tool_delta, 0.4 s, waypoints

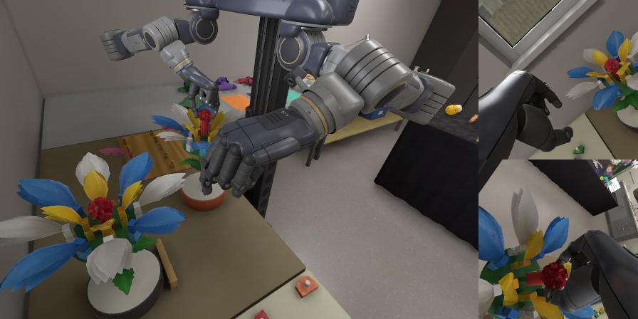R -78 294 653, 4 97 -26, 100 -2 6, 20, tips 15 23 124, 15 71 125, 7 45 62, -10 43 56, -22 42 51. L -2 220 247, -32 94 -12, 88 35 34, 19, tips 15 -23 125, 15 -71 126, 7 -44 75, -10 -40 66, -21 -39 59. Base. Camera 625, 5 57 82, 100 -9 0

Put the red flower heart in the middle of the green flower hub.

R502496513498501500485t502517496i502483496m500500500r500500500l500500500 L500500500500500500499t500500500i500500500m500500500r500500500l500500500 B500500500
